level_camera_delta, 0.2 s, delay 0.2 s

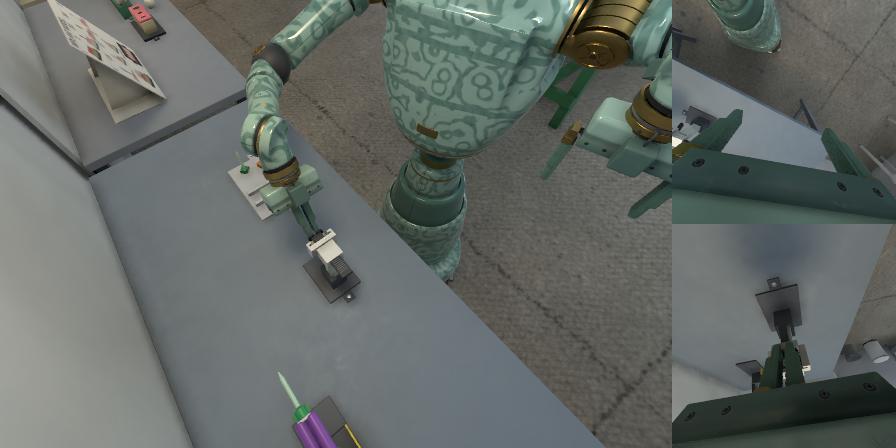R -95 585 347, 29 87 -40, 81 0 58, 6. L 343 398 286, 0 100 0, 79 0 -61, 110. Base. Camera 736, -6 85 52, 100 7 0

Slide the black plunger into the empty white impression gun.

R518500476500500500502 L500500500 B500500500
